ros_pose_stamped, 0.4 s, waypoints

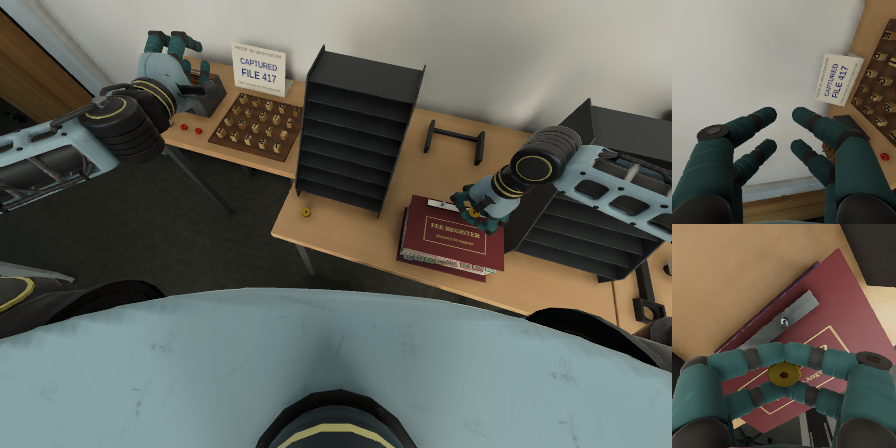R 369 -297 103, 0 0 -100, -77 -64 0, 0, tips 19 -5 108, 19 6 107, -19 6 108, -19 -6 108. L 550 301 333, 98 0 -17, -17 0 -98, 13, tips 19 15 131, 19 -15 131, -19 -15 131, -19 15 131. Base. Head 4 67. Camera 111 4 616, 39 2 -92, 6 -100 0
right_pose: {position: {x: 0.3687, y: -0.2974, z: 0.1031}, orientation: {x: -0.905, y: 0.426, z: -0.002, w: 0.001}}
right_gripper: {position: 0.0000}
right_thumb: {thumb_x: 0.0186, thumb_y: -0.0053, thumb_z: 0.1076}
right_index: {index_x: 0.0186, index_y: 0.0064, index_z: 0.1074}
right_middle: {middle_x: -0.0186, middle_y: 0.0060, middle_z: 0.1078}
right_ring: {ring_x: -0.0186, ring_y: -0.0057, ring_z: 0.1077}
left_pose: {position: {x: 0.5498, y: 0.3012, z: 0.3328}, orientation: {x: -0.543, y: 0.540, z: -0.455, w: 0.455}}
left_gripper: {position: 0.0134}
left_thumb: {thumb_x: 0.0188, thumb_y: 0.0151, thumb_z: 0.1308}
left_index: {index_x: 0.0186, index_y: -0.0145, index_z: 0.1305}
left_middle: {middle_x: -0.0186, middle_y: -0.0152, middle_z: 0.1312}
left_ring: {ring_x: -0.0186, ring_y: 0.0149, ring_z: 0.1310}
base: {forward: 0.0000, left: 0.0000, turn_left: 0.000}
head: {pan: 0.063, tilt: 1.166}

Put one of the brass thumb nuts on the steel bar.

right_pose: {position: {x: 0.3888, y: -0.3221, z: 0.0968}, orientation: {x: -0.885, y: 0.466, z: -0.001, w: 0.001}}
right_thumb: {thumb_x: 0.0186, thumb_y: -0.0022, thumb_z: 0.1054}
right_index: {index_x: 0.0186, index_y: 0.0023, index_z: 0.1042}
right_middle: {middle_x: -0.0186, middle_y: 0.0010, middle_z: 0.1042}
right_ring: {ring_x: -0.0186, ring_y: -0.0010, ring_z: 0.1043}
left_thumb: {thumb_x: 0.0187, thumb_y: 0.0144, thumb_z: 0.1308}
left_index: {index_x: 0.0186, index_y: -0.0141, index_z: 0.1305}
left_middle: {middle_x: -0.0186, middle_y: -0.0150, middle_z: 0.1311}
left_ring: {ring_x: -0.0186, ring_y: 0.0144, ring_z: 0.1311}
base: {forward: -0.0001, left: 0.0000, turn_left: 0.000}
